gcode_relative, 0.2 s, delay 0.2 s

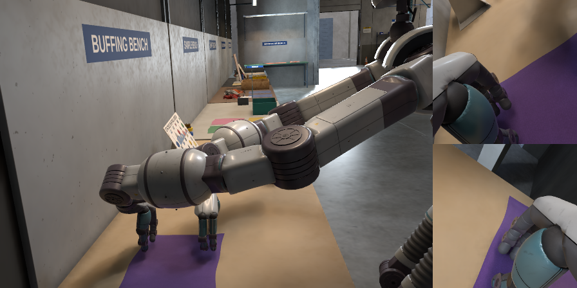R 637 393 34, -1 0 -100, -22 98 1, 33, tips 21 32 153, 30 84 155, 6 85 155. L 824 442 36, 0 0 -100, -21 98 0, 33, tips 21 -31 153, 30 -85 155, 6 -85 155. Base. Camera 272 1367 586, 31 -92 -24, -95 -31 -5

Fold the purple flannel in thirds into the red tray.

T1 G91 G1 X0.1 Y-0.3 Z-0.4
T2 G91 G1 X0.1 Y0.1 Z-0.3 A0.0 B0.0 C0.0 S32.8
